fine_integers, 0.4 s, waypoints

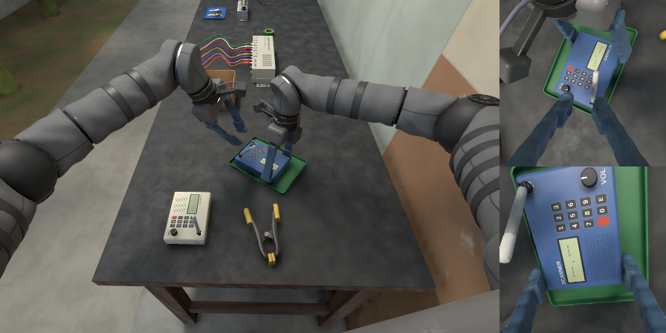R 563 -205 34, -6 6 -100, 66 -74 -9, 99. L 619 -101 127, 3 -45 -89, -79 54 -29, 26. Camera 95 -17 622, 63 -14 -77, -22 -98 0
56273,-20511,3382,-28591,-10920,507,9917,61940,-10143,12735,12867,-25934,6277,2600

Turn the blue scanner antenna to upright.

56281,-20520,3381,-28598,-10912,478,8945,58920,-13448,10637,14028,-24388,6356,2600
